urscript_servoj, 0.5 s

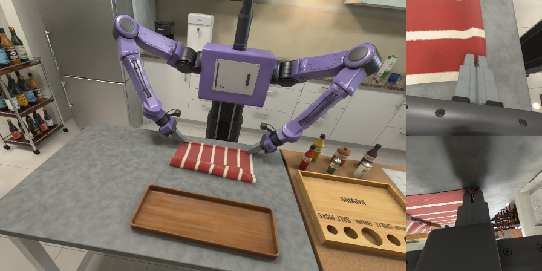R joints 145 54 -11 134 -7 -28 67, 286 -208 19, -9 65 -76, -99 -13 0, 2. L joints 130 37 8 134 21 -21 47, 286 128 19, -16 -65 -75, -97 24 0, 4. Torso joints 784. Base. Camera 1047 -55 584, -82 -5 -56, -13 99 10
servoj([2.5289, 0.9503, -0.1850, 2.3335, -0.1208, -0.4877, 1.1691]) # right
rq_move(250) # right
servoj([2.2698, 0.6519, 0.1361, 2.3379, 0.3621, -0.3612, 0.8188]) # left
rq_move(244) # left
set_torso([0.784])
set_base([0.000, 0.000, 0.0000])

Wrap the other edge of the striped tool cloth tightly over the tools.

servoj([2.5177, 0.9529, -0.1732, 2.3253, -0.1177, -0.4631, 1.1728]) # right
rq_move(255) # right
servoj([2.2643, 0.6543, 0.1440, 2.3371, 0.3708, -0.3160, 0.8217]) # left
rq_move(238) # left
set_torso([0.783])
set_base([0.000, 0.000, -0.0001])
